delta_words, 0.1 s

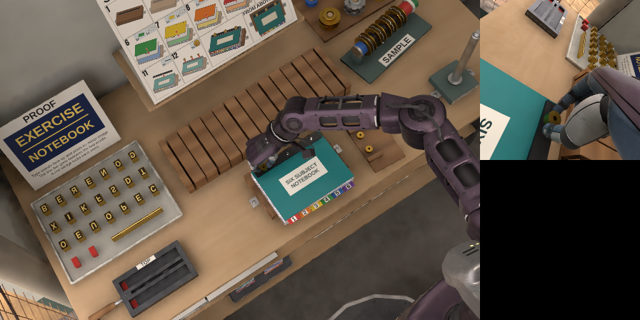R -61 1327 525, 1 100 1, -92 1 -38, 6, tips 14 26 104, 14 52 105, 5 38 59, -9 35 52, -18 34 47. Base. Camera 1413, -8 92 38, 100 9 0

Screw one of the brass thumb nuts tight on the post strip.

R right 0 open 6t501496500i499504500m500500500r500500500l500500500 B500500500
